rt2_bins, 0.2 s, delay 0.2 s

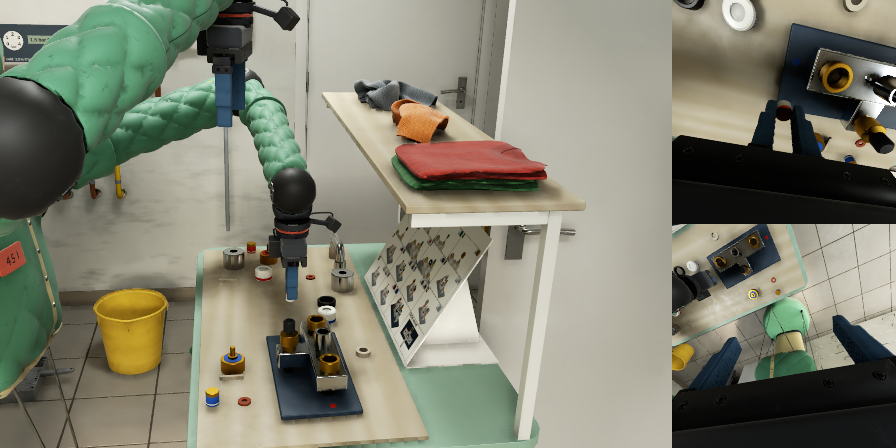R 538 -96 1376, 0 0 -100, 0 -100 0, 110. L 606 174 963, 0 0 -100, 18 -98 0, 19. Camera 712 -1147 1593, -2 94 -35, 100 3 3

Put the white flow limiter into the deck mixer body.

0 128 128 128 128 128 128 0 148 93 132 128 128 128 221
